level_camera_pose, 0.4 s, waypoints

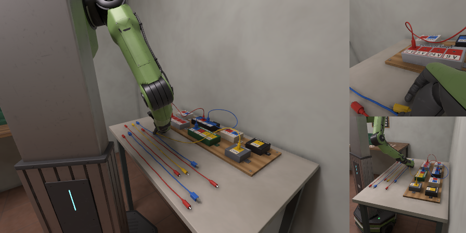R -121 445 910, -54 74 40, 59 0 81, 11, tips 16 29 124, 15 66 126, 7 44 74, -10 40 66. Base. Camera 1258, -1 36 93, 100 2 0
R470611477446574540559500581011t500500500i500500500m500500500r500500500 B500500500

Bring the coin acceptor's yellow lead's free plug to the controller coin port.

R470612478446574540559500581006t499503500i500495500
